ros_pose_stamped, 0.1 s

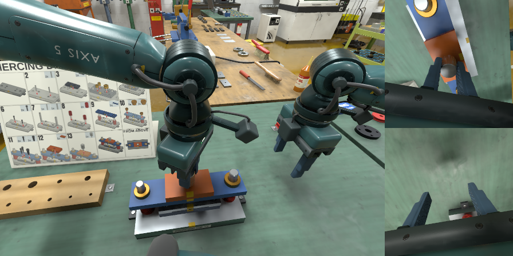R 345 -270 109, 0 0 -100, -100 0 0, 66. L 316 -34 136, 1 1 -100, -83 55 0, 25. Base. Head -8 40. Camera 114 -12 427, 76 -11 -64, -14 -99 0
right_pose: {position: {x: 0.3452, y: -0.2696, z: 0.1092}, orientation: {x: -0.709, y: 0.705, z: -0.001, w: 0.001}}
right_gripper: {position: 0.0659}
left_pose: {position: {x: 0.3162, y: -0.0337, z: 0.1364}, orientation: {x: -0.472, y: 0.882, z: 0.001, w: 0.008}}
left_gripper: {position: 0.0255}
base: {forward: 0.0000, left: 0.0000, turn_left: 0.000}
head: {pan: -0.140, tilt: 0.698}

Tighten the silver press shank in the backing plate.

right_pose: {position: {x: 0.3452, y: -0.2694, z: 0.1094}, orientation: {x: -0.709, y: 0.705, z: -0.001, w: 0.000}}
left_pose: {position: {x: 0.3155, y: -0.0325, z: 0.1364}, orientation: {x: -0.303, y: 0.953, z: 0.000, w: 0.008}}
left_gripper: {position: 0.0005}
base: {forward: -0.0002, left: -0.0001, turn_left: 0.000}
head: {pan: -0.138, tilt: 0.699}
